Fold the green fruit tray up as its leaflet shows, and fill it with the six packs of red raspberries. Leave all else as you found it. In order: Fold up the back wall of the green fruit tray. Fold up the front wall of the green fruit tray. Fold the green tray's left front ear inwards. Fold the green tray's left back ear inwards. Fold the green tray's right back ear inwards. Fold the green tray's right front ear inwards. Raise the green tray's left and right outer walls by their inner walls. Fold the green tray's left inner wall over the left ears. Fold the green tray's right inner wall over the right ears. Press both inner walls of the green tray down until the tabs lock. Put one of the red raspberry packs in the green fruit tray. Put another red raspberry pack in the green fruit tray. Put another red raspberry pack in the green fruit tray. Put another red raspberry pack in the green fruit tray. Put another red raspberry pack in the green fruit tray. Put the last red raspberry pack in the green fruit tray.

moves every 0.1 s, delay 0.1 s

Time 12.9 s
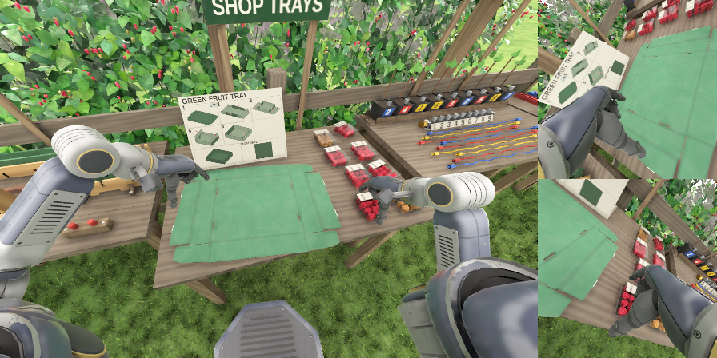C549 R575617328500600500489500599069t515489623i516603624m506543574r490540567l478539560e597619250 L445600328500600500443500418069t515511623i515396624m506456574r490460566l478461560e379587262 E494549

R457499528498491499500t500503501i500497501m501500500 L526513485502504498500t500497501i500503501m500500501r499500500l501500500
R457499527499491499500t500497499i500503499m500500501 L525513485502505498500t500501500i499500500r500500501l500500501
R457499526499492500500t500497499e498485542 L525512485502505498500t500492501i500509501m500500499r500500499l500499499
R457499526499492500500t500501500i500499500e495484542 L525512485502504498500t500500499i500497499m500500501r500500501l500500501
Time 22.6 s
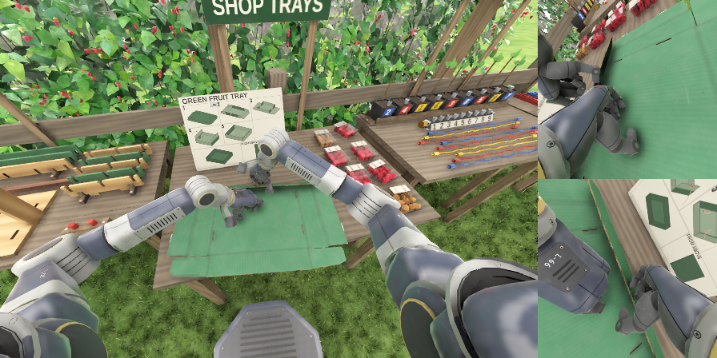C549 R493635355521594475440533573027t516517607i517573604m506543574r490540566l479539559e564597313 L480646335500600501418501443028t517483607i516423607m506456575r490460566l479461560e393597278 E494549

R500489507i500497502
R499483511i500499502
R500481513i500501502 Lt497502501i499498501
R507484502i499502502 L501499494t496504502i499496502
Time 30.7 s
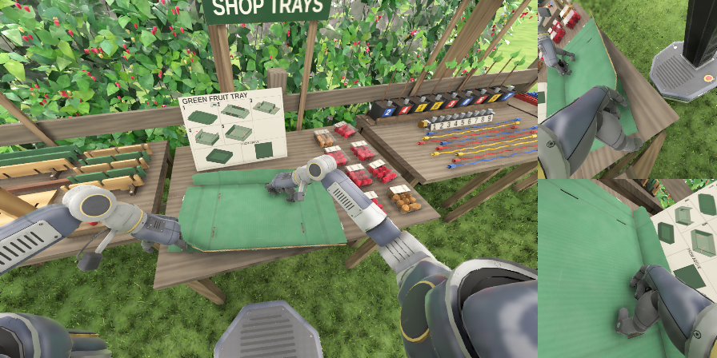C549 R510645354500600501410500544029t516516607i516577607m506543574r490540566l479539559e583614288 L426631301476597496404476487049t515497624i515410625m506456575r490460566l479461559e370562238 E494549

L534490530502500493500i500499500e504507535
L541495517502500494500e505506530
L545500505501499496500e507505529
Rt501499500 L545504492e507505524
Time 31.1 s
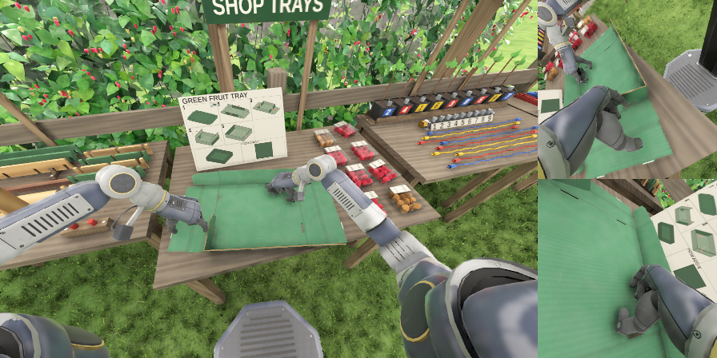C549 R510646354500600501410500544029t516516607i516577607m506543574r490540566l479539559e583615288 L442628312485599498402485486049t515497624i515410625m506456575r490460566l479461559e372565254 E494549

L539504484500500499500e505501518
L518487494i500499500
L496468510
L484465522500499500500
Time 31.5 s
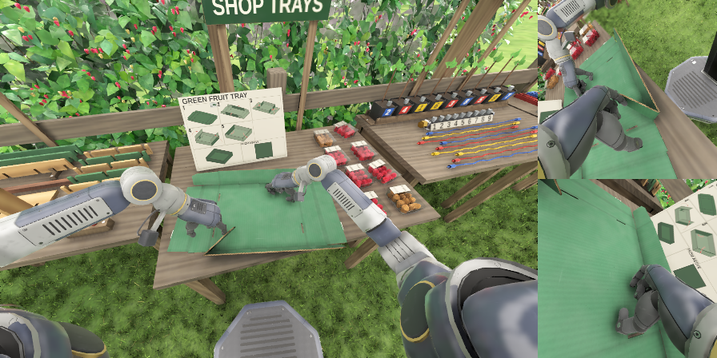C549 R510646354500600501410499544029t516516607i516577607m506543574r490540566l479539559e583615288 L453623311486599498402486486049t515497625i515409625m506456575r490460566l479461559e374563263 E494549

L481473530500497501500e502487508
L481486537499495502500e506489515
L481498542499494503500e508496520
L481504544499493503500e510499522
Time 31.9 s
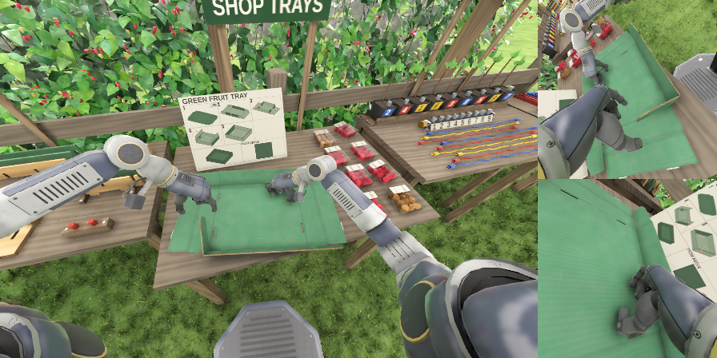C549 R510646354500600501410499544029t516516607i516577607m506543574r490540566l479539559e583615288 L445616324484599496403484481049t515497625i515409625m506456575r490460566l479461559e375560266 E494549

L480504544499493503500e510499521
L480503544500493503500e513500524
L481504543500493504500e514501524
L482504543500493504500e517501526
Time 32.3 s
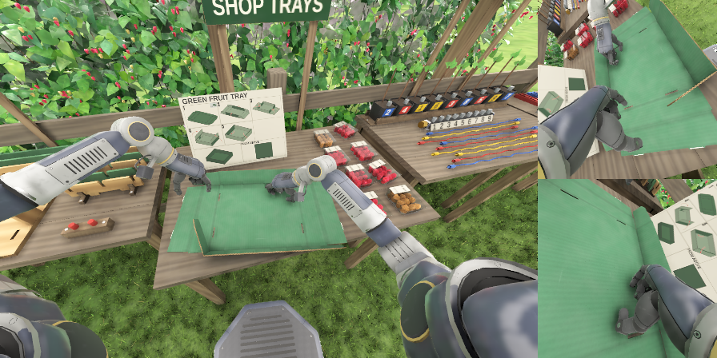C549 R510646354500600501410499544029t516516607i516577607m506543574r490540566l479539559e583615288 L435618346480598492407478469049t515497625i515409625m506456575r490460566l479461559e382560278 E494549

L481504544500494503500e519501526
L481504544500494503500e522500527
L481504543499493503500e526501529
L481505543499493504500e531502530
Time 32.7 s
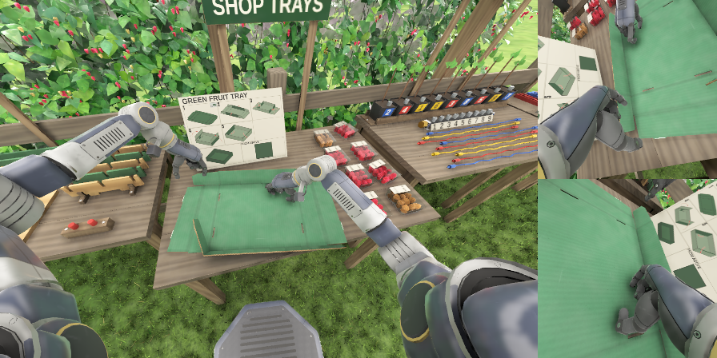C549 R510646354500600501410500544029t516516607i516577607m506543574r490540566l479539559e583615288 L428619363477597489411475462049t515497624i515409625m506456575r490460566l479461559e389560287 E494549

L482510540500494503500e534506528
L488525524501496502500e523514518
L495537504501498502500e506519503
L498527481501499500500e482512486
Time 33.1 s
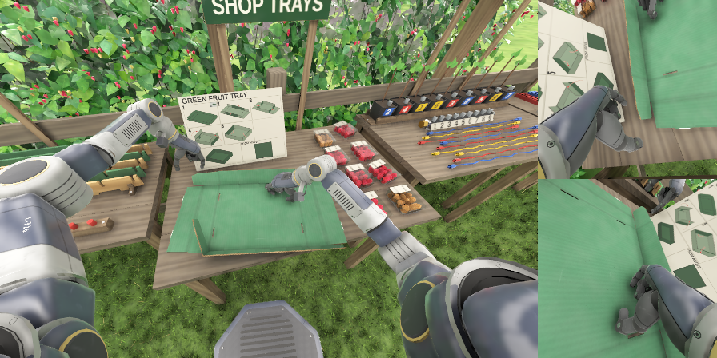C549 R510645353500600501410499544029t516517607i516577607m506543574r490540566l479539559e583615288 L421627376475596486415471456049t515497625i515409625m506456575r490460566l479461559e401562298 E494549

L501509463
Rt501499501 L507497455502500497500
L514491455503500495500i500501500
L525490462503500494500i500501500e477497471
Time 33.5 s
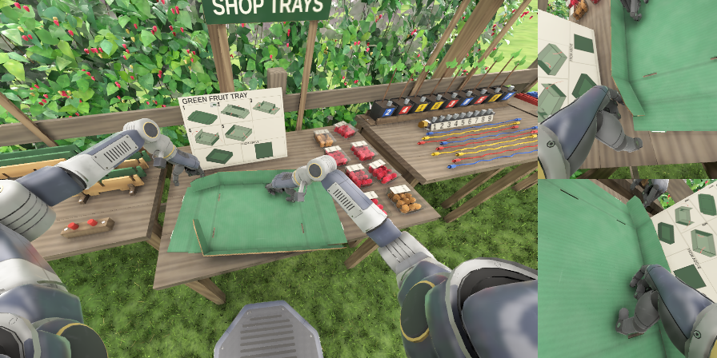C549 R510646354500600501410500544029t516516607i516577607m506543574r490540566l479539559e583615288 L424631358479597489415476454049t515497625i515409625m506456575r490460566l479461559e386566283 E494549

L535491470503500494500
Ri500501501 L543495483502501494500
Rt502499500 L547499495502501495500e507503510
L546504509501500497500e516502522
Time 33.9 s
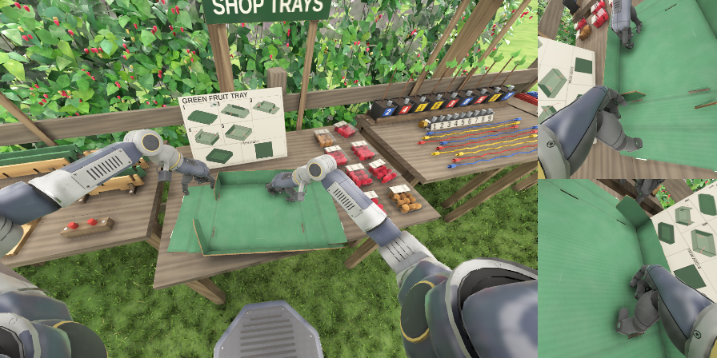C549 R510645354500600501410500544029t516517607i516577607m506543574r490540566l479539559e583615288 L439628351486599493413484453049t515497625i515410625m506456575r490460566l479461559e382565279 E494549

R500506498t502497501i499502502 L541506519e523503529
R500490498 L523495511
R501468498t502496502i499504503 L502477495i501500499
R508456504499500499500t499497503i499503503e508478519 L495468484501500499500t500499499
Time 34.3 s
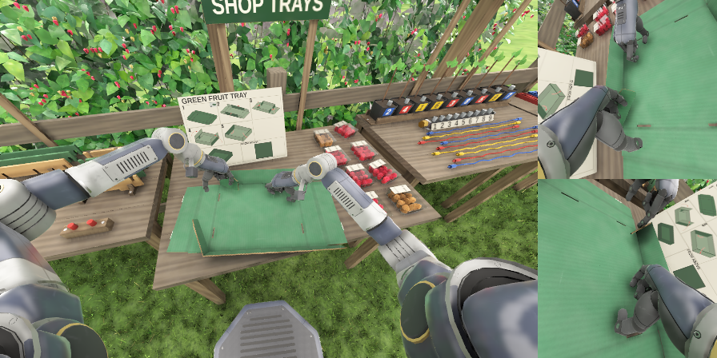C549 R510642353500600500410500543032t517514608i515579609m506543574r490540566l479539559e583614288 L452627354487599493413486453049t515497625i515410625m506456575r490460566l479461559e389565287 E494549

R518461511499499497500t498498503i500503503e509472523 L499470479501499499500t500498498i500501497
R529474521498499494500t498498505i500502504 L512485480501499498500t500496495i500503496
R537485528497498493500 L524502483502498497500t500492500i500508500m500500499r500500499l500500499e498500498
R540490531496498493500t499496506i500503505 L531513484502497496500t501481500i501518499m500500497r500500497l500500498e502503502
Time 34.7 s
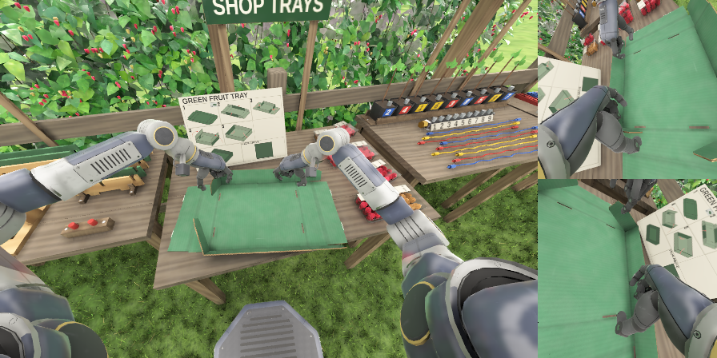C549 R522627362508600497409509542038t516511613i515583614m506543574r490540566l479539559e588601299 L457619346491599495413490451042t515492621i515414622m506456575r490460566l479461559e385560282 E494549

R540490531496498493500t499499503i500502503 L532515484502497496500t500500498i500503492m500500499r500500499l501500500e504504505
R540489529497498492500t500496506i500504507 L531515484502498496500t499503493i499497492m500500501r500500501l500500501
R540490529497498492500t500498504i500501503 L531515484502498496500t499506491i499493493
R540490529497498492500t500496506i500504506 L531515484502497496500t500500491i500500492
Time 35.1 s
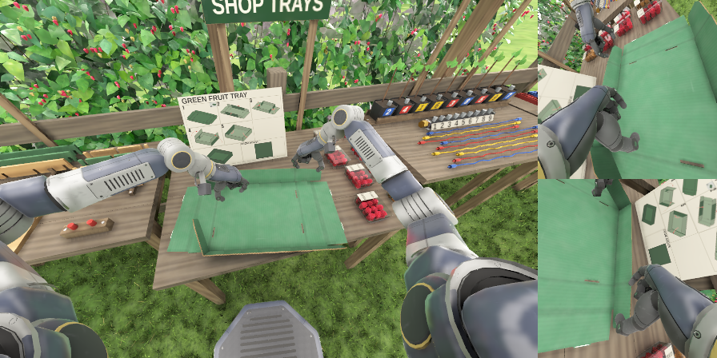C549 R538623374518598492410520538043t515507619i515587620m506543574r490540566l479539559e588592304 L469624340496600498415495448036t515489618i515419615m506456574r490460566l479461559e386561283 E494549

R538490528497499492500t499497505 L530514485502497497500t501497492i501503493
R525493519499499495500 L520509490502499498500t501495493i501504495e507503508
R510497506t501499501i500500501 L507503495t500493498i500506500m500500499r500500499l501500499e503501503
Ri500500501 L500500498t500499498i500501499m500501500r500499500l501500500
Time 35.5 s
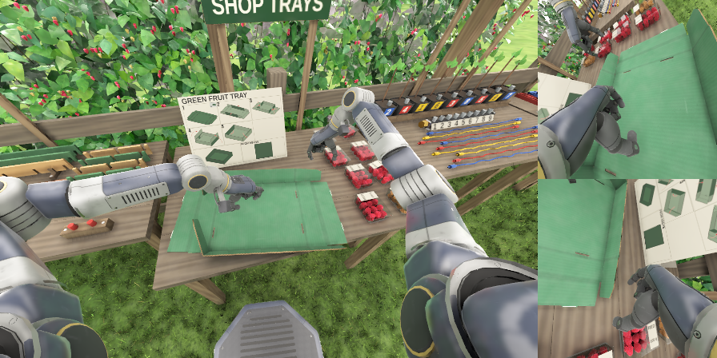C549 R552620384526596489411529535048t514504624i515591625m506543574r490540566l479539559e584580311 L480630335500600500416500446029t516484608i516423608m506456574r490460566l478461559e389564287 E494549

Rt500499500 Lt500500499m500501500r500499500
R499500499 Li500498499m500500501r500500501
Lm500499500
hold
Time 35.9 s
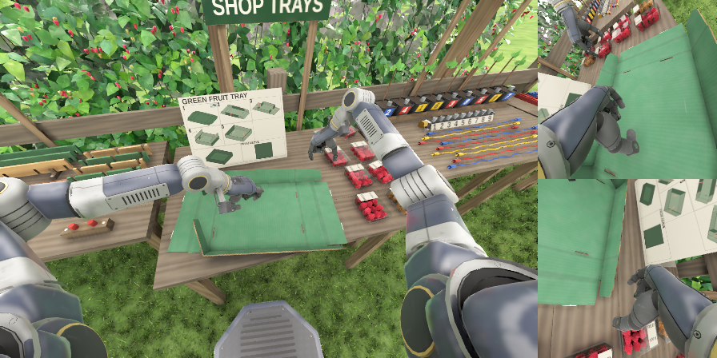C549 R552621384527596490411529536049t514503624i515591626m506543574r490540566l479539559e584580311 L480630335500600500416500446029t516484607i516423607m506456574r490460567l479461560e389564287 E494549

hold
hold
R500507497 L500517499
R501515496 L501533499e503518502
R501517497 L501534499e505518503
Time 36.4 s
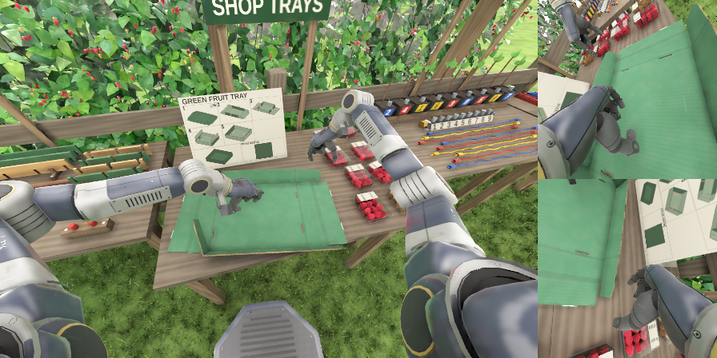C549 R552624383527596490411529536049t514503624i515591626m506543574r490540566l479539559e585582311 L480637335500600500416500446029t516484607i516423607m506456574r490460567l479461560e390568288 E494549

R501517497500501500500 L500527499e505516502
R501516496 L500520499e504513501
R502515492 L500515498e503509501
R502510476e516515482 L500508499
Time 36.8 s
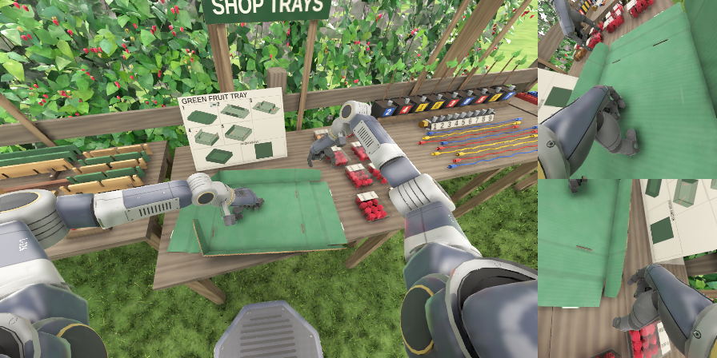C549 R553631382527596489411529536049t514503624i515591626m506543574r490540566l479539559e586587308 L480646336500600500416500446029t516483607i516423607m506456574r490460567l479461560e391573288 E494549

R501504459501500502500e526521471
R496497454501500504500
R489492455501500505500
R478490461502500506500i501500500 Li500500501
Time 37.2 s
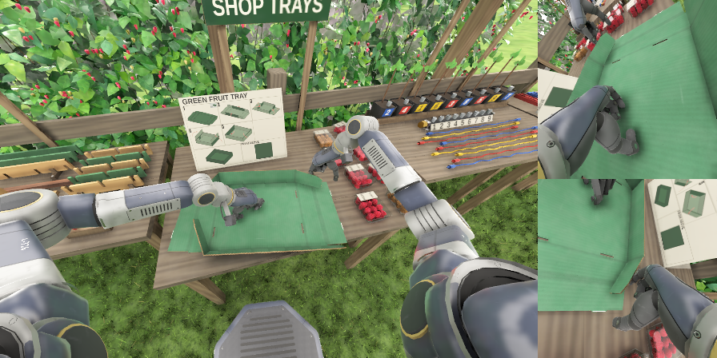C549 R551631366523597491410524537050t514503624i514591625m506543574r490540566l479539559e594594299 L480646336500600501416500446029t516483607i516423607m506456574r490460567l479461560e391573289 E494549

R467491469502500507500
R459495481501500506500e493510499
R455500494501499504500e487504510
R454505508e481500519 Lt501500500
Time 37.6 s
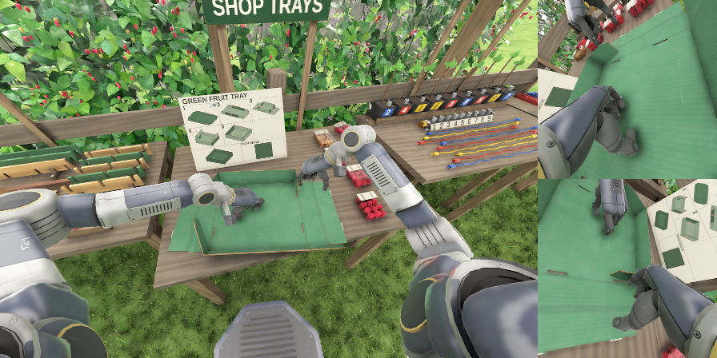C549 R533628355514599495409515538049t514503624i515590626m506543574r490540566l479539559e593602293 L480646336500600501416500446029t516483607i516423607m506456574r490460567l479461560e391573289 E494549

R460504515500500501500e479495522
R483486505e492491514
R505467490e507489503 Lt501501500
R517465477501499500500e515492494
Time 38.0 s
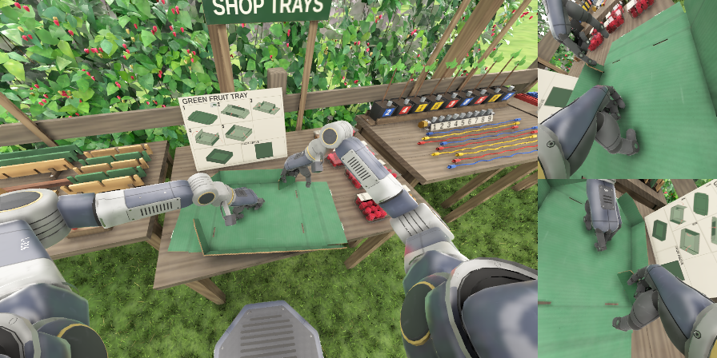C549 R524624357513599495408514538049t514503624i515590626m506543574r490540566l479539559e589600299 L481646336500600500416500446028t516483607i516423607m506456574r490460567l479461560e392572289 E494549

R520473468500497499500e517496488
R521487462499495498500e517503482 Li499499501
R521499458499493497500e516509476 Li499499502
R520504456498493497500e514512473
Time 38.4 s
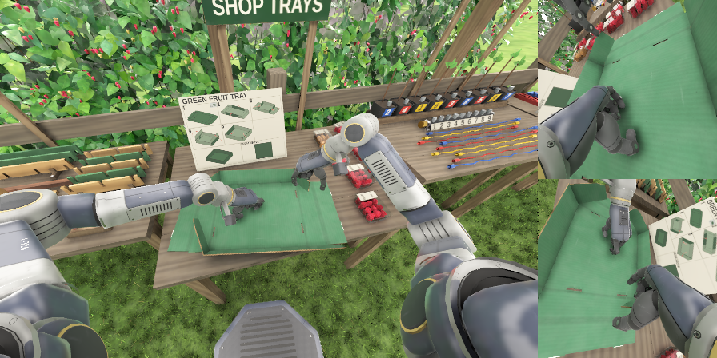C549 R533615343516599496407516533049t514503624i515591625m506543574r490540566l479539559e596598294 L480646336500600501416500446029t516483607i516423607m506456574r490460567l479461560e391572289 E494549

R520504456498493497500e514510471
R521505456499493497500e521500468
R521505456499493497500e526492466
R521505456498493497500e525489464 Li499498501
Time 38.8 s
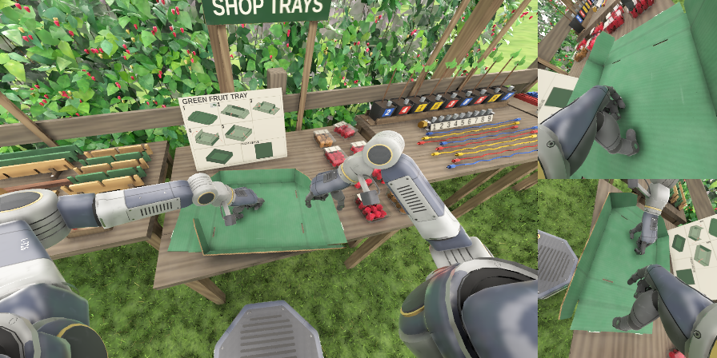C549 R543617321521598497405521522049t514503624i515591625m506543574r490540566l479539559e606601277 L480645336500600501416501446029t516484607i516424607m506456574r490460567l479461560e391573289 E494549

R520505457498493497500e524486461
R520504456499493497500e522482457
R520505456499493496500e519484453
R520507456498493497500e508494451 Li499497502
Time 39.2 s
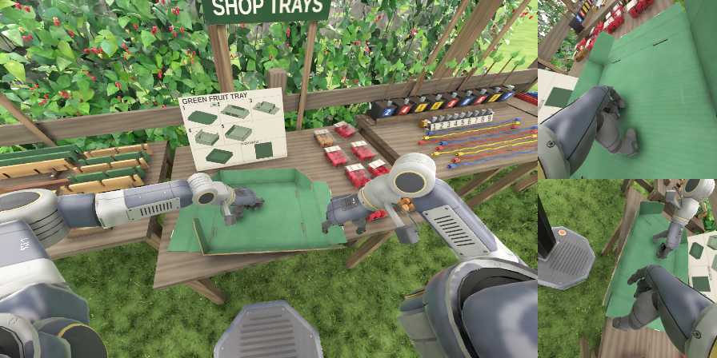C549 R551619304526597499404526512049t514503624i515591625m506543574r490540566l479539559e614596262 L480646336500600501416500446029t516484607i516423607m506456574r490460567l479461560e391573289 E494549

R519511460498494497500e499505449
R512525476499496498500e491513457
R505537496e489515474 Lt502500501
R501527521499499501500e495510507
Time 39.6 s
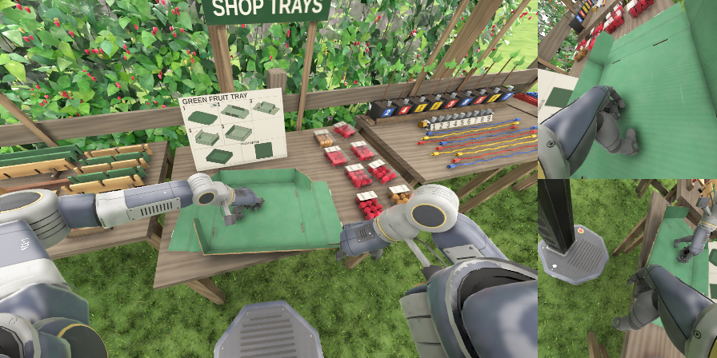C549 R557628291529596499404529505049t514503624i515591625m506543574r490540566l479539559e614598241 L480646337500600501416501446029t516483607i516423607m506456574r490460567l479461560e391573289 E494549

R498509540500499502500
R492496546500500504500
R485491543500500506500 Lt502501500
R474490536501500507500i499500500
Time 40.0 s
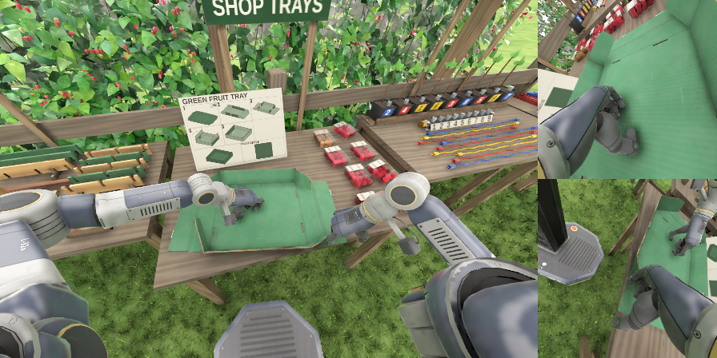C549 R555631307524597498403524504049t514503624i516591626m506543574r490540566l479539559e613600252 L480646336500600501416501446028t516483607i516423607m506456574r490460567l479461560e391573289 E494549

R465491526501500507500
R458495513501500506500e490502532
R455500501501501504500 Li499496501
R456505488
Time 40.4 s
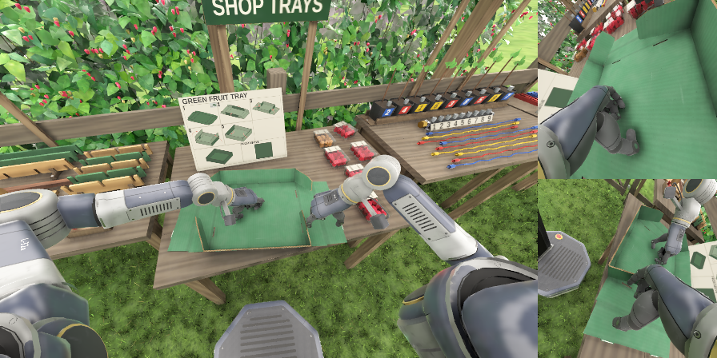C549 R539628316516599499401516504049t514503624i515590626m506543574r490540566l479539559e610601269 L480646336500600501416501446029t516483607i516423607m506456574r490460567l479461560e391573289 E494549

R462504481 L499504498t502502501i499495502
R483487492501500501500i500501500 L500484498
R504469508t501501499i500500498 L500461499t501504502i498495503
R517465517502504502500t501504500i501498500 L500447499t499501501i500500501e494471498
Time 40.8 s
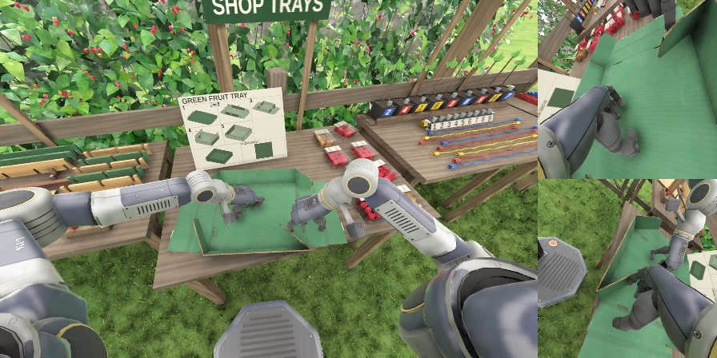C549 R528623313514599500401514505049t515503624i515590625m506543574r490540566l479539559e606600278 L480638336500600500416500446033t518485608i515418610m506456574r490460567l479461560e390569288 E494549

R521472520503508503500t501511500i501490501m500500498r500500499l500500499 L496447497t498500500i500502499e494470496
R523484519505511504500t501522498i501479500m500500497r500500497l500500497 L480460497502498500500e485477482
R522495518506513504500t501524497i501477498m500500497l501500497 L463476497504497500500i500502500r500500499e475488468
R521500517507513504500t499493496i499506492m500500502r500500502l500500501 L452489496505496500500t500499499i501501499e471499458
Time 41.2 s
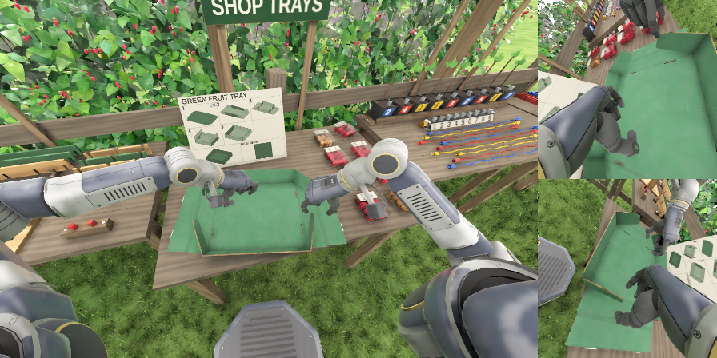C549 R536615321509599504402508518025t516519623i516574625m506544572r490540564l479539558e608598276 L474621335500600503417501444032t516485608i515420609m506456574r490460567l479461560e386560284 E494549

R521502516507513504500t499486493i499514492 L447495496506495500500t500499500i500501500e474504453
R520502516506514504500i499514493e501511478 L446498496506495500500t500497500i500503499m500500499l500500499e477505450
R521502517506514504500t500497493i500502492e499510479 L447498497506495500500t500499500i500501500m500501500l499500500e482506450
R521502517507514504500t500503491i500497492e496512479 L447498497506495501500t500497499i500503499m500500499l500500499e487508451
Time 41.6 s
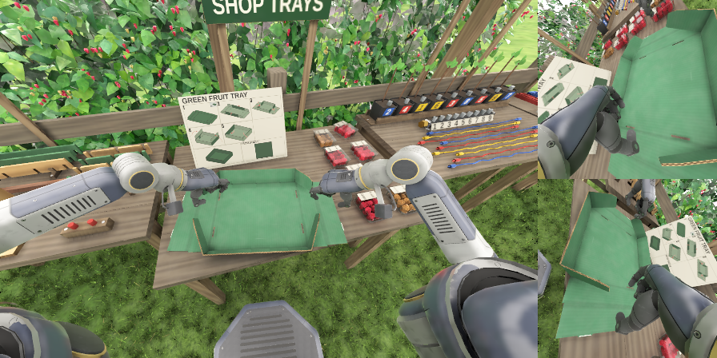C549 R545616330504599512408499539038t515510616i515583616m506544574r490540566l478539559e609603265 L451618334500599512421507439029t516484608i516422608m506456574r490460566l479461559e375560263 E494549

R521502516507514505500t500507497i500494499m500500499r500500499e494514480 L447498496506495501500t500502500i500499500m500500501l500500501e491511452
R521502516507514505500t501517494i502485497m500500497r500500497l501500498 L447497496506495500500t500497499i500503498m500500499l501500500e495514454
R519502514506513504500t500502499i500498499m500500501r499500500l501500500 L450498497506496500500t500501500i500499500m500500501l500500501e499512462
R511501508504507502500t501508497i502492496m500500499r500500499l500500499 L469499498504497501500e500507477
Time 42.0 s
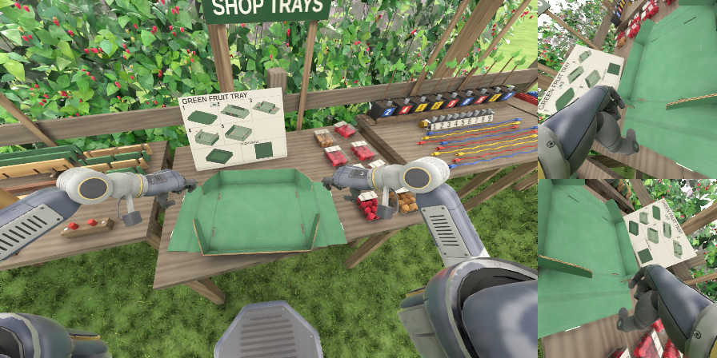C549 R554617338501598522419488557021t516522610i516572611m506544572r490540565l479539558e607608256 L427617334498598521426513434027t516482607i516424607m506456574r490460566l479461559e370565242 E494549

R504500503t500494497i499506497m500500502r500500502l500500501
Ri500504498r500500501l500500501
Rt500494499
hold
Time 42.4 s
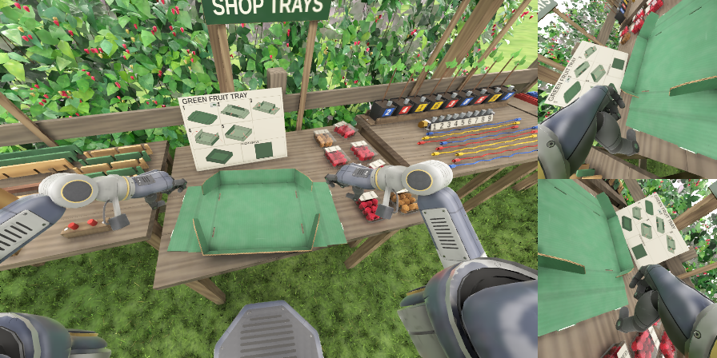C549 R556617339500597524421486560027t516518607i516576608m506543574r490540566l479539559e606610254 L422617334497597524427514433029t516483607i516423608m506456575r490460566l478461560e370567236 E494549

Rt500499500
hold
L501499498
R500500499
hold
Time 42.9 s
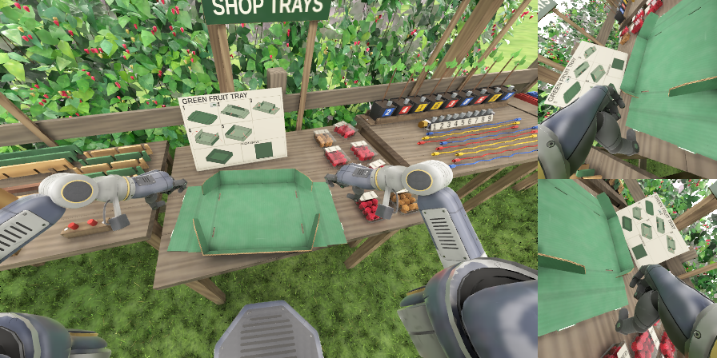C549 R556617339501597524421486560029t516516607i516577608m506544574r490540566l479539559e606610254 L422617333497597524427514433029t516483607i516423608m506456575r490460566l478461560e370566236 E494549

hold
R503515499500501500500 L496515499
R506531499 L492531499
R506536499 L492537499e503521497
R505536499 L494536499
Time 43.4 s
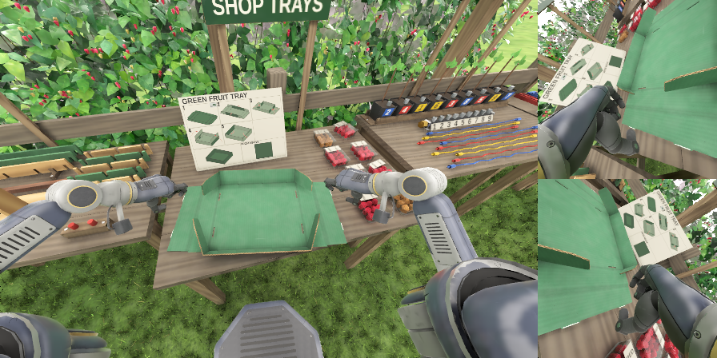C549 R558626339501597524422486560029t516516607i516577608m506544574r490540566l479539559e600616248 L420626333497597523427514433029t516483607i516423608m506456575r490460566l478461560e371573234 E494549

R503537499 L497536499500501500500
R501535499e485512487 L500535499
R501528499 L501528499
R500520499 L501519499
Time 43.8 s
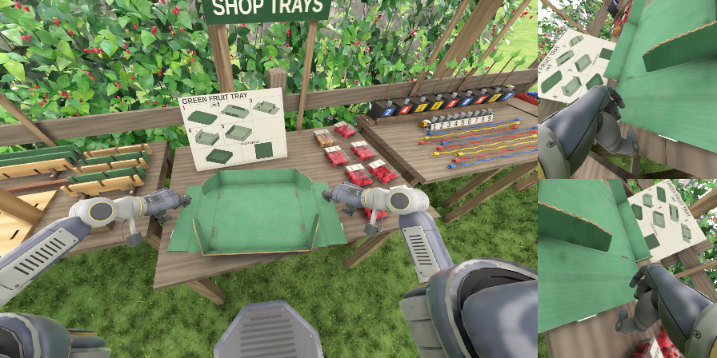C549 R558641339501597524421486560029t516516607i516577608m506544574r490540566l479539559e593621242 L419642333498597523427514433029t516483607i516423608m506456575r490460566l478461560e374583234 E494549

R497510499 L504509499e501502503
R494502499 L507503500
R492500499 L509502500
R492500499 L509501500t501500500
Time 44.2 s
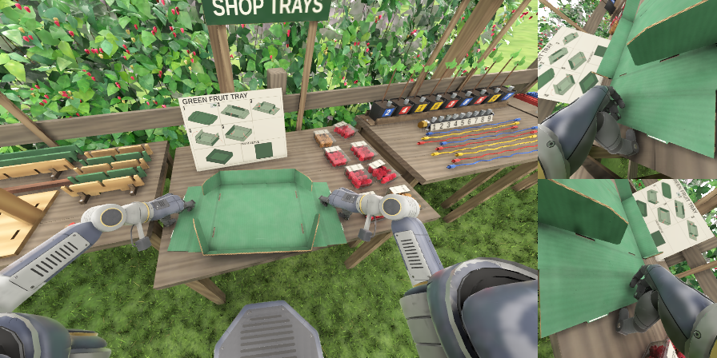C549 R557646339501597524421486560029t516516607i516577608m506544574r490540566l479539559e591623242 L420646334497597524427514433029t515483607i516423608m506456575r490460566l478461560e374583236 E494549

R493500500 L508501500
R494500500t503502500 Lt504498499
Rt505503499
Lt506497499
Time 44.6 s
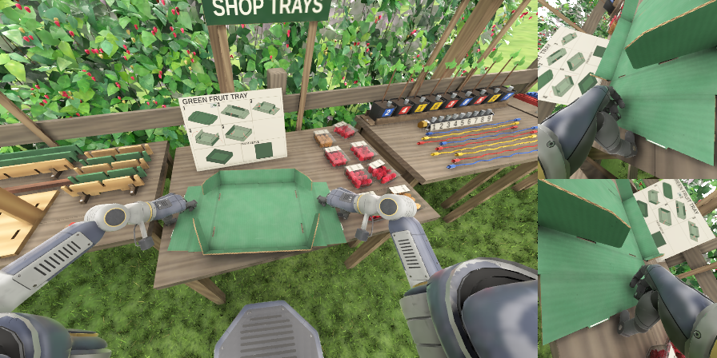C549 R556645340502597524421486560031t512514608i516577608m506544574r490540566l479539559e591623243 L421646334496597523427513433030t512485607i516423608m506456575r490460566l478461560e374583237 E494549

Rt507503499 Lt506497499
R495497499t507504498 L507498499t507497499
R494493499t507504498 L508494499
R493490499 L508490499t508496498
R492487498t507505497 L508487499
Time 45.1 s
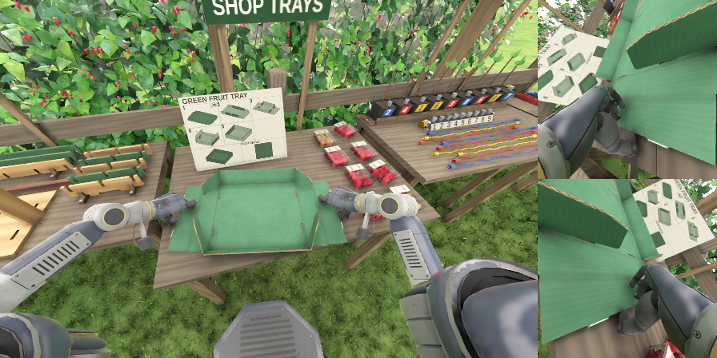C549 R556644339502597524421487560030t514515608i516577608m506544574r490540566l479539559e592622242 L421644333496597523427513433031t513485608i516423608m506456575r490460566l478461560e374582236 E494549

R491485497t508505497 L509484498t508495496
R490484497t508505496 L511483498t508495496
R487484498 L514484499e496487506
R484485498t509504496 L517485499t509496496
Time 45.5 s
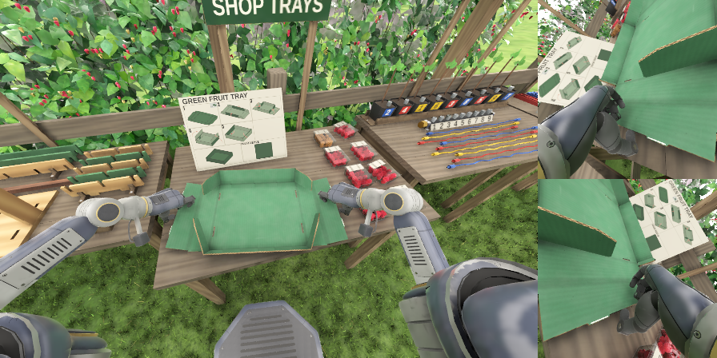C549 R555637340502597524421487560028t514517607i516577608m506544574r490540566l479539559e595620246 L423637334496597524427513433029t514483607i516423608m506456575r490460566l478461560e372578237 E494549

R481487498 L520487499
R480489498 L521489499
R485490498t498497501 L516490500t496503501
R485492497t495496502 L516491499t494504502
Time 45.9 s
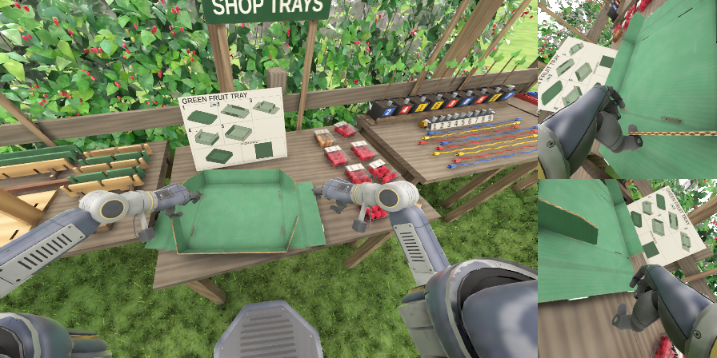C549 R547632339501597524421486560024t522521605i516577608m506544574r490540566l479539559e595620250 L431632334497597523427514433025t522479605i516423608m506456575r490460566l478461560e372574240 E494549

R491495498t494496502 L510495499t494504502
L502498499
R508501500 L493501499
R515503500 L485502499
